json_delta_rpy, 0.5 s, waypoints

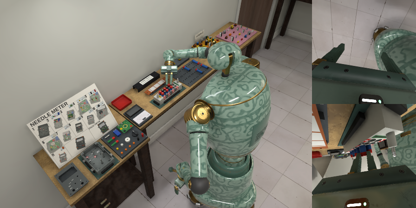R 538 -9 881, -56 66 -50, -77 -64 0, 17. L 109 341 497, 0 0 -100, 1 -100 0, 110. Base. Camera -347 895 1983, 53 -46 -71, -71 -70 -7

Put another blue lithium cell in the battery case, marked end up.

{"right": {"position": {"x": 0.1, "y": 0.4, "z": -1.4}, "rotation": {"roll": 0.4, "pitch": -0.1, "yaw": 0.5}, "grip": 0.29}, "left": {"position": {"x": -0.2, "y": 0.0, "z": 0.0}}}
